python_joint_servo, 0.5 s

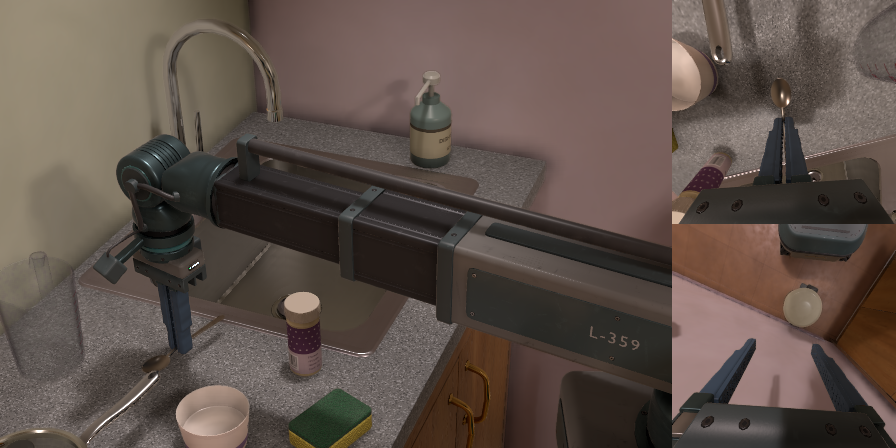R joints 0 69 69 0 -90 0, 590 -169 844, 0 -1 -100, 0 100 -1, 80. L joints 64 88 137 0 -90 -95, 328 731 843, 0 0 -100, 52 86 0, 3. Torso joints 593. Camera -619 431 1617, 84 9 -53, 9 -100 -3
right.servo_j([-0.003, 0.069, 0.069, -0.007, -1.567, 0.003])
right.gripper.move(0.080)
left.servo_j([1.110, 0.088, 0.137, -0.003, -1.567, -1.651])
left.gripper.move(0.003)
torso.move(0.593)

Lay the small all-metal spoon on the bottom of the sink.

left.servo_j([1.024, 0.091, 0.139, 0.001, -1.570, -1.621])
left.gripper.move(0.000)
